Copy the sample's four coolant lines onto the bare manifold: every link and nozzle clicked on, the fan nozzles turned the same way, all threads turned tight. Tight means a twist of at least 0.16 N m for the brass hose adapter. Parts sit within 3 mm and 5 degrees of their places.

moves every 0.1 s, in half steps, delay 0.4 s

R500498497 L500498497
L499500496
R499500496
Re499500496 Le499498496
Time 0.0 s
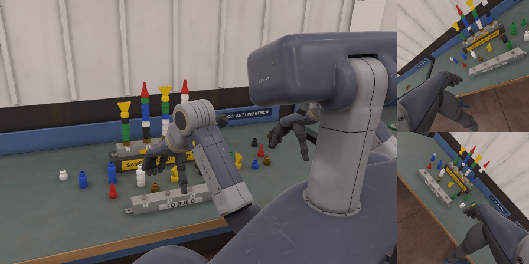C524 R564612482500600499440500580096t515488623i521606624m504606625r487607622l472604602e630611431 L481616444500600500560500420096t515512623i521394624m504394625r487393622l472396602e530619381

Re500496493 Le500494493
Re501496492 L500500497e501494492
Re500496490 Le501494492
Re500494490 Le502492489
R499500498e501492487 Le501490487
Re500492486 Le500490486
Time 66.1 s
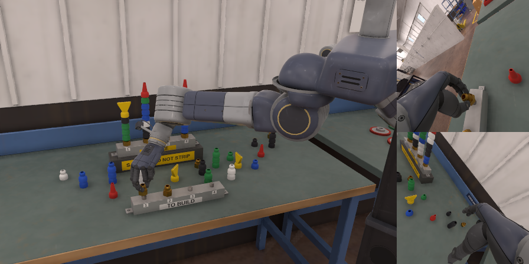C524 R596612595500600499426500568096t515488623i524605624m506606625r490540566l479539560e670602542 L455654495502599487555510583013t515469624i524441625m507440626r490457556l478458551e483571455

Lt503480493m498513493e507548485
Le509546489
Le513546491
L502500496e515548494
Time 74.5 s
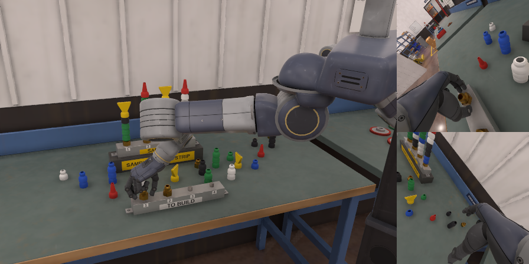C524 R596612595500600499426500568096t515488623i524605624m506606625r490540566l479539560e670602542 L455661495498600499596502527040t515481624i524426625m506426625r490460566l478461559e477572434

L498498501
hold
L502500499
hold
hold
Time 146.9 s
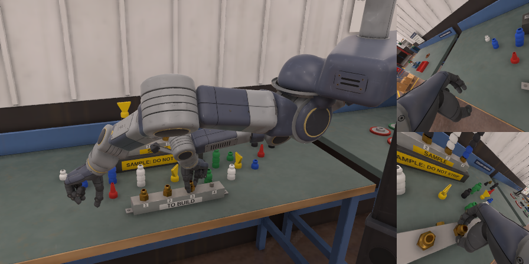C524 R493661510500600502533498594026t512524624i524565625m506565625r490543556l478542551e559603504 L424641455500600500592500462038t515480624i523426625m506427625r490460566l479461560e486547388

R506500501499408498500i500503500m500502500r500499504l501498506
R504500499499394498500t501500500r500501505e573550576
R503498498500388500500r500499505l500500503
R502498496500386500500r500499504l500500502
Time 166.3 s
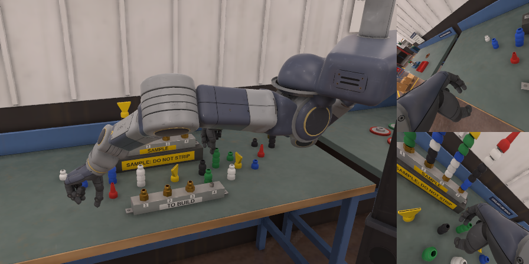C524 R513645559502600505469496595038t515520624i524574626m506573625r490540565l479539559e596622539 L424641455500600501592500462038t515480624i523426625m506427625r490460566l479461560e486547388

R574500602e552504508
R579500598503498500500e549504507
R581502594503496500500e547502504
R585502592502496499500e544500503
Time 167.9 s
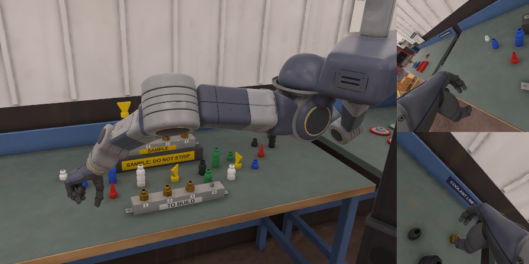C524 R584652640503599512458491590038t515520624i524574626m506573625r490540566l479539559e635620547 L425641455500600500592500462038t515480624i523426625m506427625r490460566l479461560e486547388

R500508497
R502504499
hold
hold
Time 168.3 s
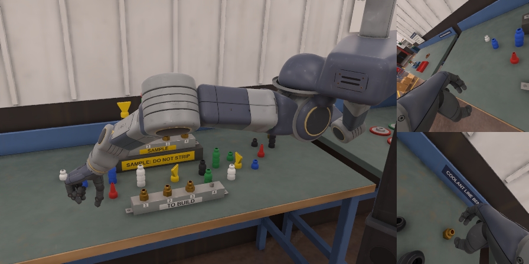C524 R589658644504599512457491590038t515520624i524574626m506573625r490540566l479539559e635620546 L425641455500600500592500462038t515480624i523426625m506427625r490460566l479461560e486547388

hold
hold
hold
R499498498
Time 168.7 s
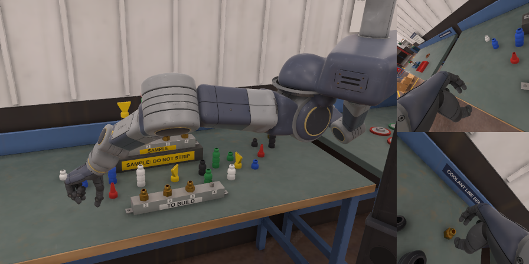C524 R589659644504599512457491590038t515520624i524574626m506573625r490540566l479539559e635620546 L425641455500600500592500462038t515480624i523426625m506427625r490460566l479461560e486547388

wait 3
R499514498t500504500i500494500m500496500
R499530498
R499538498t500504500i500494500m500496500
R499538498t500504500i500494500m500496500
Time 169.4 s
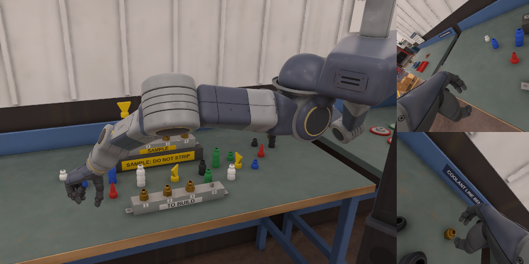C524 R588659644504599512457491590038t515520624i524574626m506573625r490540566l479539559e635620546 L425641455500600500592500462038t515480624i523426625m506427625r490460566l479461560e486547388

R502528499i500494500m500496500
R502514499t500504500i500494500m500496500
R502506499t500504500i499494500m500496500
Rt500499500i500494500m500496500
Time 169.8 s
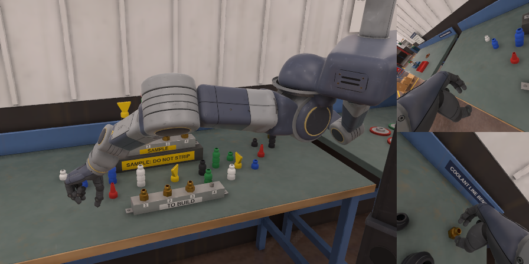C524 R588667644504599512457491590028t515524624i524567626m506568625r490540566l479539559e633621545 L425641455500600500592500462038t515480624i523426625m506427625r490460566l479461560e486547388

Ri500499499m500496500
Rm500496500
Rm500496500
Rm500496500
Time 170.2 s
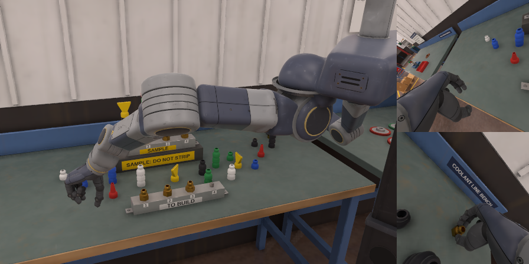C524 R588669644504599512457491590019t514527624i524561626m506563625r490540566l479539559e633622545 L425641455500600500592500462038t515480624i523426625m506427625r490460566l479461560e486547388

Rt501502500i499501500m501500500
Rt501509499i499498500m500498499r500500499l500500499
Rr500500497l500500498
Ri500496499m500496498l500500497
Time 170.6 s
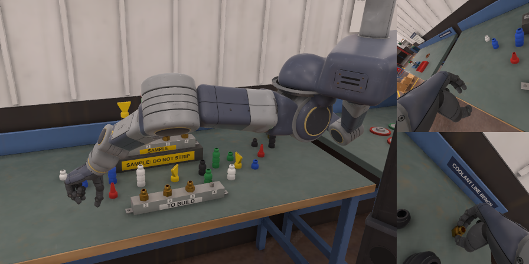C524 R588669644504599512457491590020t514525624i524560625m506559625r490540566l479539559e633622545 L425641455500600500592500462038t515480624i523426625m506427625r490460566l479461560e486547388

Ri500495499m500495498r500500497
Rm500494498r500500497l501501498
Rt500507498i499496499r500501498
Rl500501499
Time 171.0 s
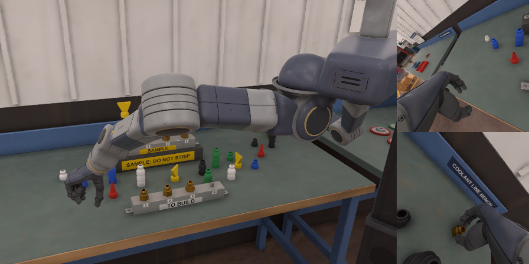C524 R588669644504599512457491590017t515528624i524561625m506560625r490540563l479539558e633622545 L425641455500600500592500462038t515480624i523426625m506427625r490460566l479461560e486547388

Rl500501499
hold
hold
hold
hold
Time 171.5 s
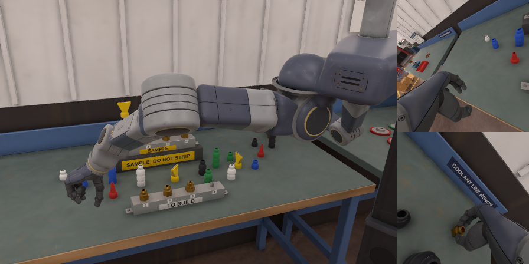C524 R588669644504599512457491590017t515527624i524559625m506559625r490541561l479540555e633622545 L425641455500600500592500462038t515480624i523426625m506427625r490460566l479461560e486547388

R502502499
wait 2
R502480499
R502454499500498500500
R500426497501496502500t501508499
R495410486501492502500t501509498i500497499m499495497
R479408456500476500500t501510498i500496499m499494497e520492503
R461420427500458500500t501512497i499495499m500493497r500500499e522498497
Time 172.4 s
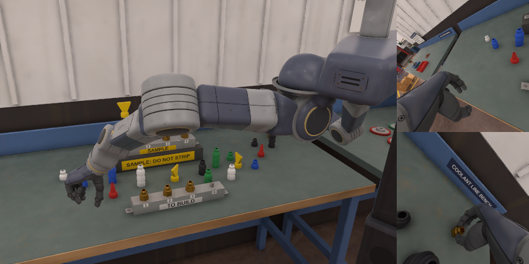C524 R588664644504599512457491590015t515528624i523559625m506559625r490541561l479540555e634621545 L425641455500600500592500462038t515480624i523426625m506427625r490460566l479461560e486547388

R449444406500444500500m500492497l500500499e518506487
R442468394499436498500t501513496i499494498m500491496r500501498
R440482391499432498500t501514496l500500499
R436490388498430501500t501516496i499493498m499490496l500500499
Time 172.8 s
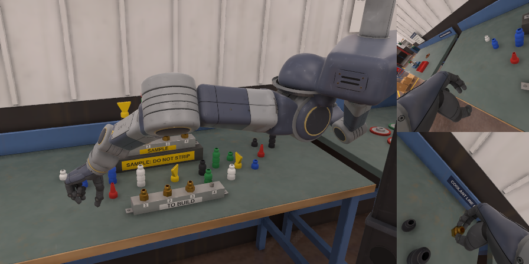C524 R583645635501599513442490580015t515529624i524558625m506559625r490541561l479540555e637621545 L425641455500600500592500462038t515480624i523426625m506427625r490460566l479461560e486547388

R436494388498430501500
R438498387498430501500t501518495m499489495r499500498l500501498e496500501
R439502389497432500500t501518494i498492497m500488494e493496507
R437502390497432500500t501519494i498491496r500501498e485496513
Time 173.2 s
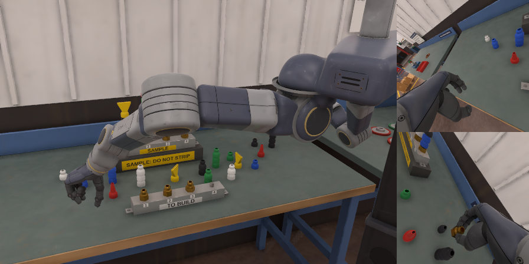C524 R569640612495599513410490542014t515529624i524558625m506559626r490542559l478541554e639623541 L425641455500600500592500462038t515480624i523426625m506427625r490460566l479461560e486547388

R436502388498432501500e477494519
R437504390498432501500e472490522
R437506390498432501500e464486528
R437506390500432500500
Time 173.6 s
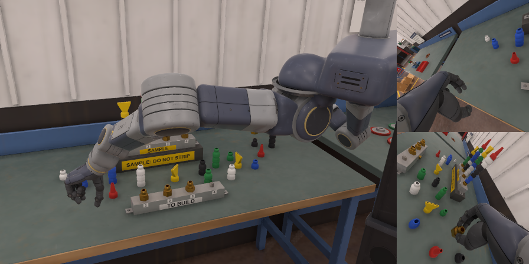C524 R554640587490599508401491492013t514529624i524557625m507559626r490542557l478541552e637623542 L425641455500600500592500462038t515480624i523426625m506427625r490460566l479461560e486547388

R440508391500432500500
R438508392498432501500
R438508392498434501500t503519494i498493498m499487493r499500499l500500499
R438508392500434500500
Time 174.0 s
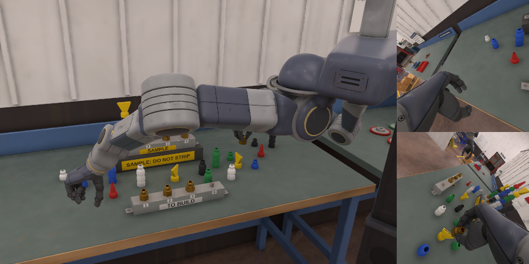C524 R540642563488599502418491443013t514529624i524557625m507559626r490543557l478541552e629621547 L425641455500600500592500462038t515480624i523426625m506427625r490460566l479461560e486547388

R438512392500434500500e397462517
R440514393498436501500e390458504
R448520405498442501500
R457524422500452500500
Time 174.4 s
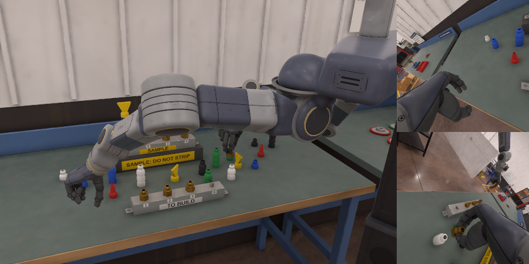C524 R525644539489599496458491410013t514529624i524557625m507559626r490543556l478542551e611615553 L424641455500600500592500462038t515480624i523426625m506427625r490460566l479461560e486547388

R478528455500472500500
R494526485
R503520498500500503500
R504512499500500503500
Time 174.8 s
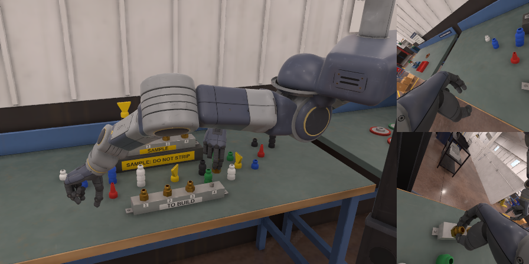C524 R513649518492599491500491400013t514529624i523557625m507559626r489543556l478542551e589607551 L424641455500600500592500462038t515480624i523426625m506427625r490460566l479461560e486547388

hold
Rt504519494i499492497m498486492
R502500499
R503500500
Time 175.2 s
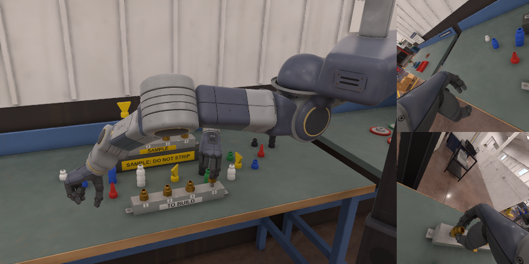C524 R512653516492599490505491401013t514529624i523557625m507559626r489543556l478542551e587608549 L425641455500600500592500462038t515480624i523426625m506427625r490460566l479461560e486547388

hold
hold
hold
hold
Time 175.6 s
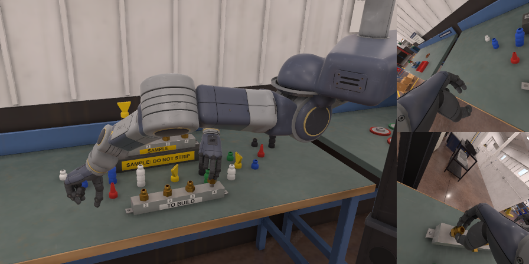C524 R512654515492599490505491401013t516529624i524557625m506558626r489543556l478542551e587608549 L424641455500600500592500462038t515480624i523426625m506427625r490460566l479461560e486547388

R504496499
Rt500519494
R504498502
hold
R503498500
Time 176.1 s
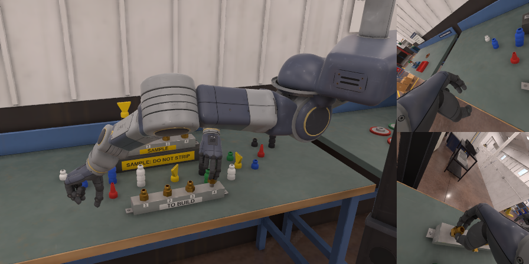C524 R512654516492599490505491401013t516529624i524557625m506558626r489543556l478542551e587608549 L424641455500600500592500462038t515480624i523426625m506427625r490460566l479461560e486547388

hold
R499500498503500493500
R496504498505500489500
R496510498503500493500
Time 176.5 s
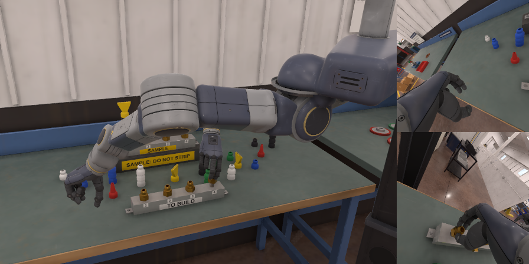C524 R512654516492599490505491401013t515529624i524557625m506558626r489543556l478542551e587608549 L424641455500600500592500462038t515480624i523426625m506427625r490460566l479461560e486547388

R500512500500500497500
R503512500
R504512499
R503508500
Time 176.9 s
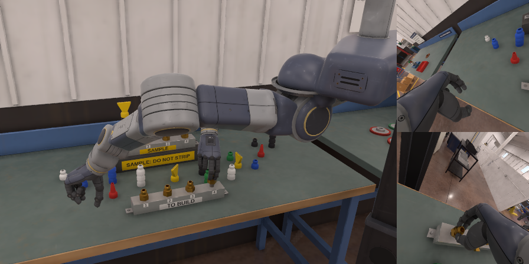C524 R511655515497600492504492400013t515529624i524557625m506558626r489543556l478542551e583607548 L424641455500600500592500462038t515480624i523426625m506427625r490460566l479461560e486547388

R503502500501504502500
R503504500500522500500
R501504502500548500500e547528508
R501506502500576500500
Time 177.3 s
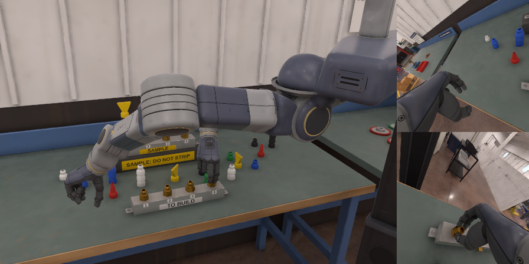C524 R511657516498600492504492400013t515529624i524557625m505558625r489543556l478542551e583607547 L425641455500600500592500462038t515480624i523426625m506427625r490460566l479461560e486547388

R503506500500598500500
R504506502500608500500t500518494
R501506502500610500500
R501506502500606500500
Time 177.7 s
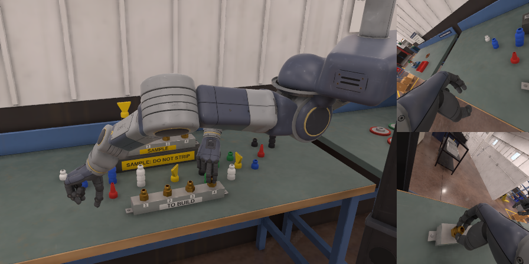C524 R511657516495600494471493405013t515530624i524557625m505558625r489543556l478542551e594613548 L424641455500600501592500462038t515480624i523426625m506427625r490460566l479461560e486547388

R501504502501602502500
R501504502501602502500
R502504503500600500500
R502504503500600500500
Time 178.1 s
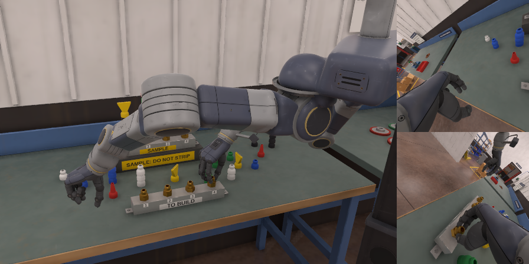C524 R511657516492600499411493455013t514530624i524557625m505558625r489543556l478542551e611627537 L425641455500600501592500462038t515480624i523426625m506427625r490460566l479461560e486547388

R502504503500600500500e455498485
R503504505501604502500
R503504505501608502500
R503502505501610502500
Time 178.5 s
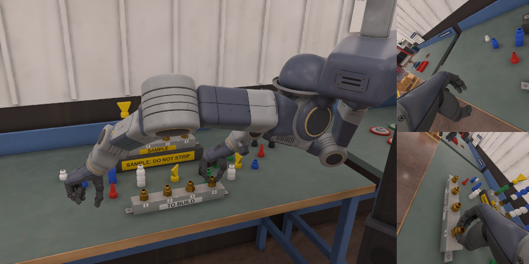C524 R511657516494600505404493528013t513529624i524557625m505558625r489543556l478542551e612633523 L424641455500600501592500462038t515480624i523426625m506427625r490460566l479461560e486547389

R505502504501610502500t504519494
R504502502500598500500e407460468
R504502502500574500500
R504500502500552500500e459482463
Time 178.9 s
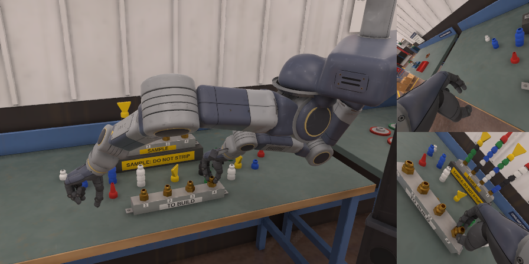C524 R511657516499600508452492588013t513529624i524556625m505558625r489543556l478542551e594629521 L424641455500600500592500462038t515480624i523426625m506427625r490460566l479461560e486547389

R506502501500530500500
hold
hold
Rt503514497i498494498m500490495
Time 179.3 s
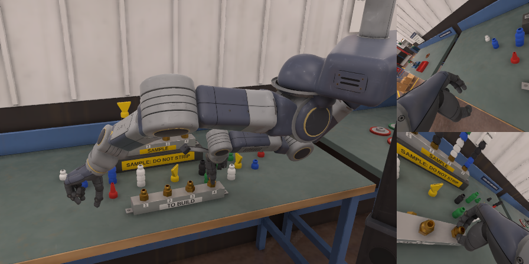C524 R511658517504600507508493599013t513529624i524556625m505558625r489543556l478542551e579622514 L424641455500600500592500462038t515480624i523426625m506427625r490460566l479461560e486547389

R504502502500498500500t501505499i499498499m500497498
Rt500499500i500501500m500501500
R504502502500496500500t500498500i500502500m500503500
R504502502502492499500t500497500i500503500m500504500
R506502501500484500500t500496500i500504500m500505500
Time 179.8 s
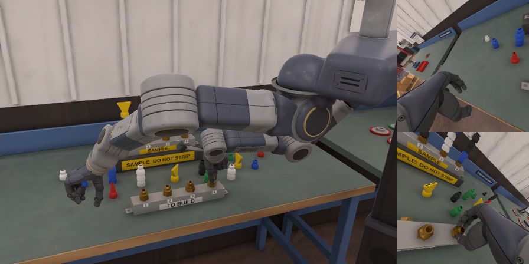C524 R511658516504600507513492599013t513529624i524557625m505558625r489543556l478542551e578622513 L424641455500600500592500462038t515480624i523426625m506427625r490460566l479461560e486547388

R503502500498460501500t501488500i500515500m500514500r500500503l501499504
R503504500498434501500t502487500r500499504l500499503
R503504500498410501500t502492500m501509500r501498507l501498506
R503502500498396501500t501501500r500499504l500499503
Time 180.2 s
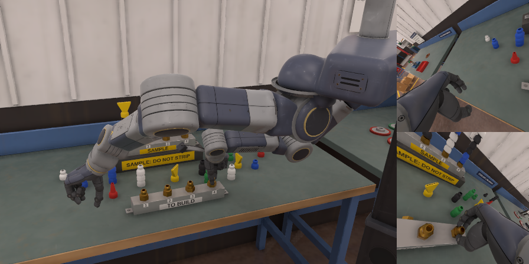C524 R511658517504600508508492599019t513526624i524560625m505561625r489543556l478542551e580623514 L424641455500600500592500462038t515480624i523426625m506427625r490460566l479461560e486547388

R504502499497392500500r500501504l500500503
R503502498497394500500r500500502l500500502
R502502499497398500500r500500502
R500502500497402500500
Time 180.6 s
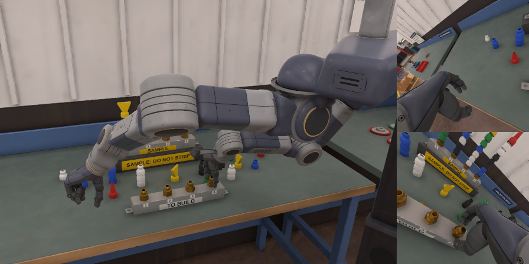C524 R511659517500600507454494588043t515515624i524574625m506574625r490541561l478540556e597631519 L424641455500600500592500462038t515480624i523426625m506427625r490460566l479461560e486547388

R500502500497402500500r500499501l501500501
R503502500499400498500r500499501l501500501
R504504502499398498500
R503504500498394497500r500500501
